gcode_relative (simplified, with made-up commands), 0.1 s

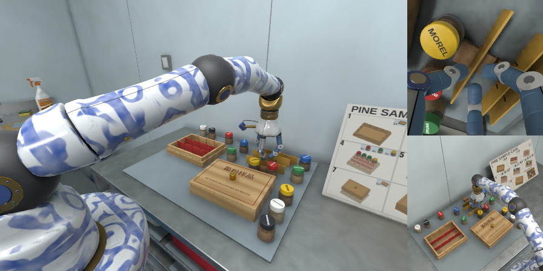R 698 -89 918, 1 0 -100, 100 2 1, 18, tips 0 -18 146, 15 9 146, -15 8 146. Base. Camera 69 -336 1282, 69 61 -39, 65 -76 -5

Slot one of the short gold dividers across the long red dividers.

G91 G1 X1.4 Y0.0 Z-5.5 A0.0 B0.0 C0.0 S15.8
M100 (thumb) 0.0 1.8 0.1
M100 (index) -2.1 -1.1 0.0
M100 (middle) 2.2 -0.2 -0.1
